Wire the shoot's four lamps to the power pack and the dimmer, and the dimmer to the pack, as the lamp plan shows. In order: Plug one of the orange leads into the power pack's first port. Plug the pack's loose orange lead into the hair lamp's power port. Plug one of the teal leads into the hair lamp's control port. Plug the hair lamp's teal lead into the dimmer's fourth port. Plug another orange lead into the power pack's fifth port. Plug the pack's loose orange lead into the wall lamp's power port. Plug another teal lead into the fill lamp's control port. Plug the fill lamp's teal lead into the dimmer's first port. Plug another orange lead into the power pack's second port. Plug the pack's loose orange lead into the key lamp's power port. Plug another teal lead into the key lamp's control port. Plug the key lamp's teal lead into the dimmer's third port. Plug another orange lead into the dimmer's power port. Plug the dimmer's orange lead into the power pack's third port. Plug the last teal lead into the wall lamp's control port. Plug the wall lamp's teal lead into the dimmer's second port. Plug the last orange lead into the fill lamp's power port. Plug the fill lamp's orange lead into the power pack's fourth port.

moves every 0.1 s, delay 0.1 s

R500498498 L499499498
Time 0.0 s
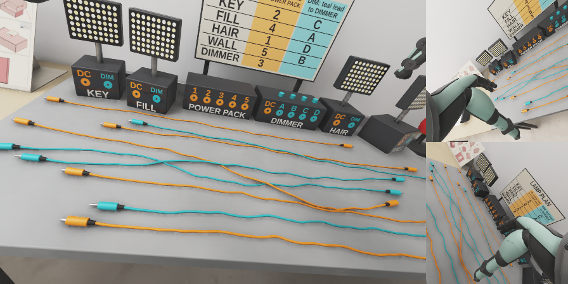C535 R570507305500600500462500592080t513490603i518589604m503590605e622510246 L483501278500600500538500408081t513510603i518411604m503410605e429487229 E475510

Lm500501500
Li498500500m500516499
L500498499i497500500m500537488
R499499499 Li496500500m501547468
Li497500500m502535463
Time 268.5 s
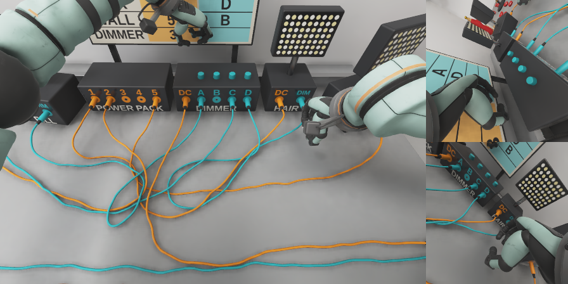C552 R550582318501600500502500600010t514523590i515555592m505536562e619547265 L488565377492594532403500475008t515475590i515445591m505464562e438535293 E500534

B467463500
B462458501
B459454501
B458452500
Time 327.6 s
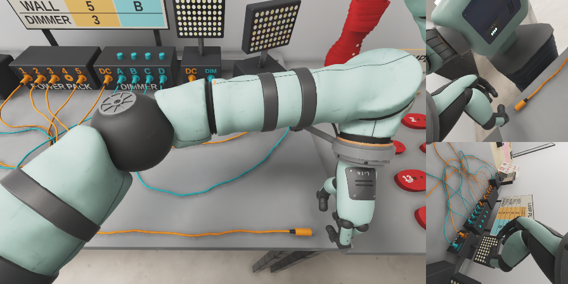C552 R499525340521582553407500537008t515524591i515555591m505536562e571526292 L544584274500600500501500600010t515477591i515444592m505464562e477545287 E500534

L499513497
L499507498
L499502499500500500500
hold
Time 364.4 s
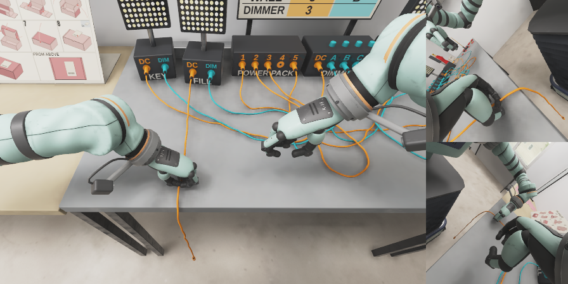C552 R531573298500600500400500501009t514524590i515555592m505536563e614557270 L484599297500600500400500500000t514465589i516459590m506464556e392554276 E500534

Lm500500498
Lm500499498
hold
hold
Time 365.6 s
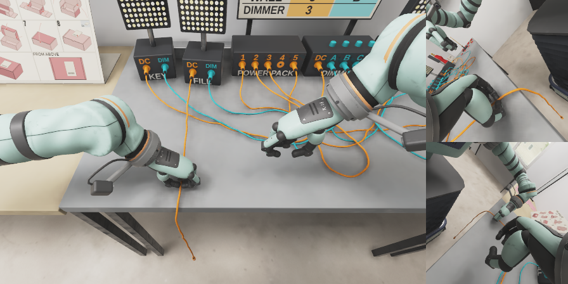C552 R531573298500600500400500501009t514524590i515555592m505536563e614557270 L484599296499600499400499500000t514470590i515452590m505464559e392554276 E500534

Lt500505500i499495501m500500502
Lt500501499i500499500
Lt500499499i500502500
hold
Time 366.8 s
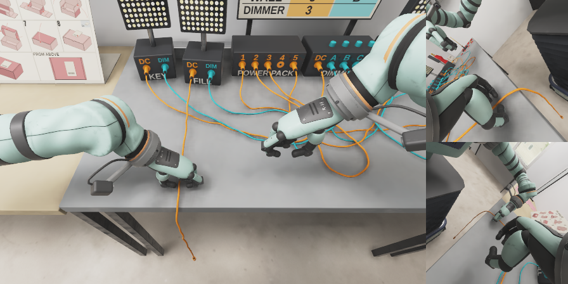C552 R531573298500600500400500501009t514524590i515555592m505536563e614557270 L484599296499600499400499500010t514476590i514445592m505464562e392554276 E500534

hold
hold
hold
hold
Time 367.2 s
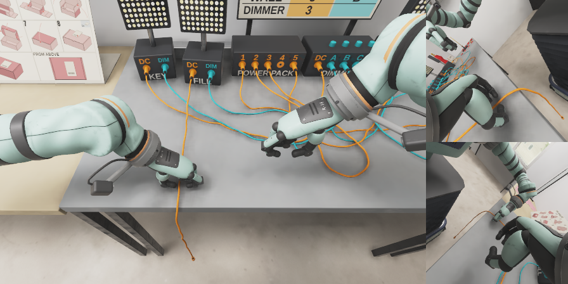C552 R531573298500600500400500501009t514524590i515555592m505536563e614557270 L484599296499600499400499500010t514476590i514445592m505464562e392554276 E500534

hold
hold
hold
L500491499
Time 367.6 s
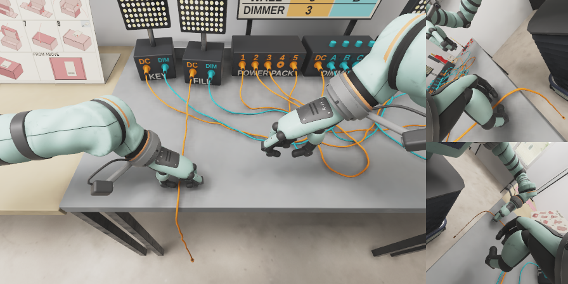C552 R531573298500600500400500501009t514524590i515555592m505536563e614557270 L484599296499600499400499500010t514476590i514445592m505464562e392554276 E500534

L499483499502500500500
L498477501509500500500
L498475502515500500500
L498479502516500499500
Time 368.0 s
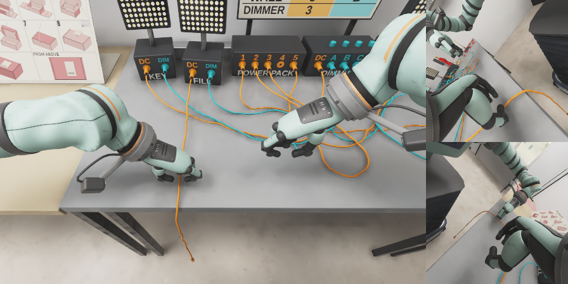C552 R531573298500600500400500501009t514524590i515555592m505536563e614557270 L483592297499600509400499500010t514476590i514445592m505464562e391550276 E500534

L498486501513500499500
L499492500508500500500
hold
hold
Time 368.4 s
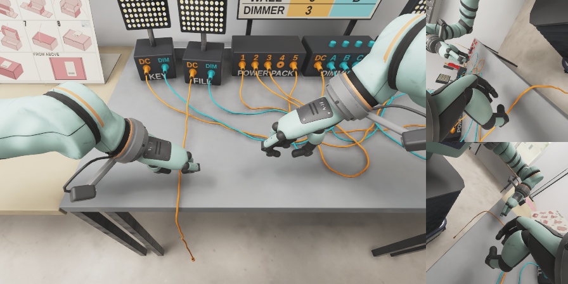C552 R531573298500600500400500501009t514524590i515555592m505536563e614557270 L483587299500597525400500500010t514476590i514445592m505464562e388547274 E500534

hold
Lt500500501i500499501m500500501
Lt501505508i499492509m500500508
Lt500518513i499480513m499489528
Lt501528512i502473510m498465540
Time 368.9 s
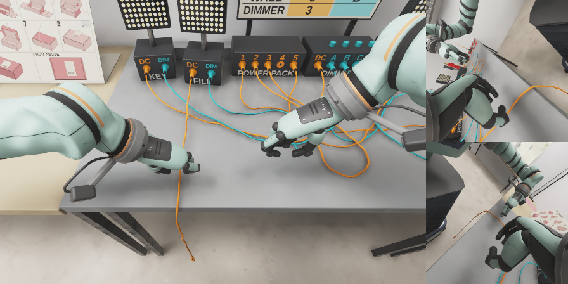C552 R531573298500600500400500501009t514524590i515555592m505536563e614557270 L483587299500597525400500500015t515479595i514439598m505464568e388547274 E500534

Lt499526506i503478504m499454533
Lt498517500i503489500m500462514
Lt498508498i503494499m500478501
Li502497499m500488499
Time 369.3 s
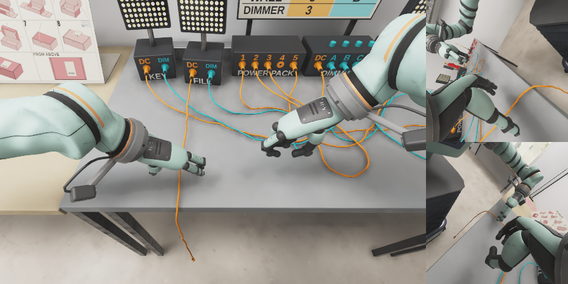C552 R531573298500600500400500501009t514524590i515555592m505536563e614557270 L483587299500597525400500500080t513508604i516413605m504419606e388547274 E500534

hold
Lm500497500
hold
B496500500
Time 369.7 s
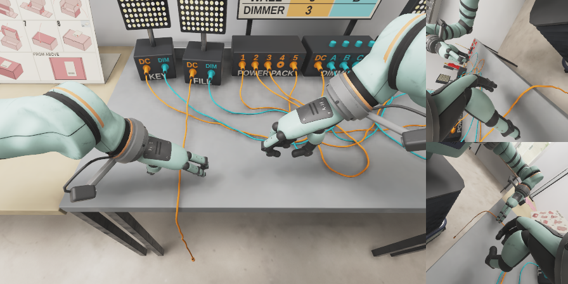C552 R531573298500600500400500501009t514524590i515555592m505536563e614557270 L483587299500597525400500500081t513510603i518411604m504410605e388547274 E500534

B485500500
B470500501
B458500502
B454500501
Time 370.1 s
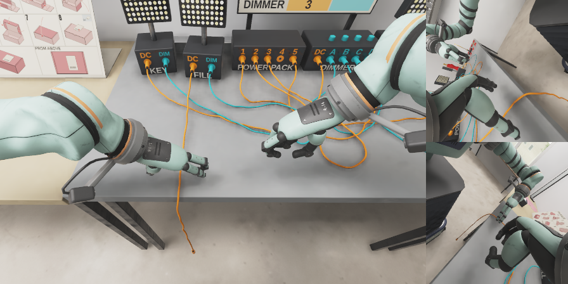C552 R531573297500600499400500501009t514524590i515555592m505536563e614557270 L483587297500597524400500500081t513511603i518411604m504410605e388546274 E500534

B458500501
B469500501
B485500501
hold
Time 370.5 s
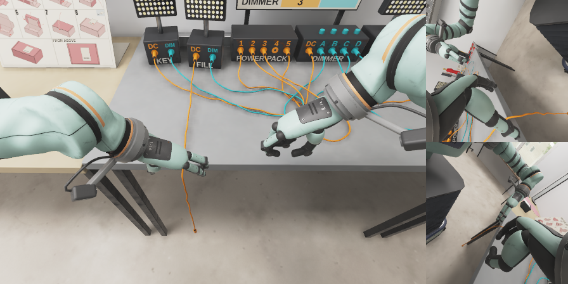C551 R531573299500600500400500501009t514524590i515555592m505536563e614558273 L483587300500597525400500500081t513511603i518411604m504410605e389547277 E500534

hold
hold
hold
hold
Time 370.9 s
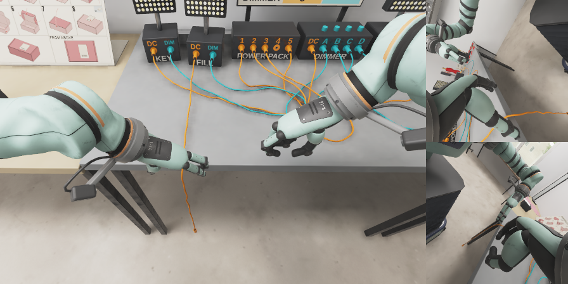C552 R531573298500600499400500501009t514524590i515555592m505536563e614557269 L483587298500597524400500500081t513511603i518411604m504410605e389547273 E500534

hold
hold
hold
hold
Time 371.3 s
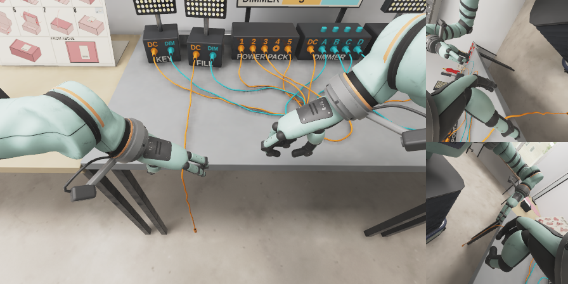C552 R531573298500600500400500501009t514524590i515555592m505536563e614557270 L483587299500597525400500500081t513511603i518411604m504410605e388547274 E500534

hold
hold
hold
hold
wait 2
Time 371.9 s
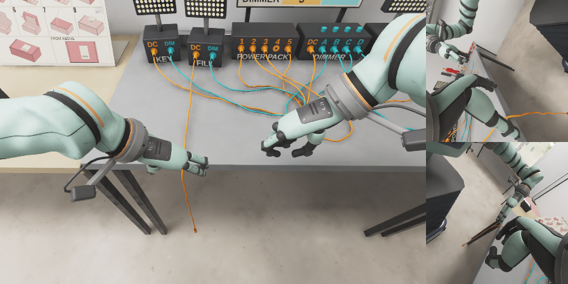C552 R531573298500600500400500501009t514524590i515555592m505536563e614557270 L483587299500597525400500500081t513511603i518411604m504410605e388547274 E500534

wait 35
L500501499501500500500t500498501i500501501m500501500
L500510497504500500500t500489501i500510501m500506500
L499522494509500500500t500483501i500515501m500512500
L499534492514500500500i500513500m500512500
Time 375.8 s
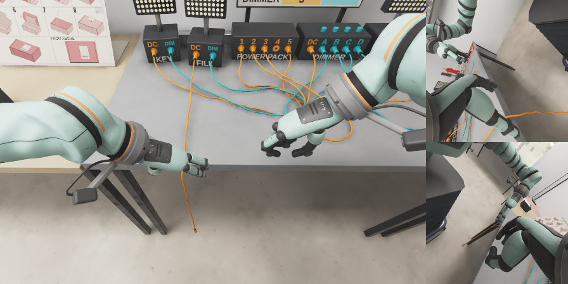C552 R531573298500600500400500501009t514524590i515555592m505536563e614557270 L483589299500596527400500500081t513507604i518414605m504412605e388548274 E500534

L499543491517500500500t500489500i500510500m500512500
L499546491518501500500t500488500i500512500m500512500
L499547492518501500500t500488500i500512500m500512500
L499548495518500500500t500495500i500507500m500512500
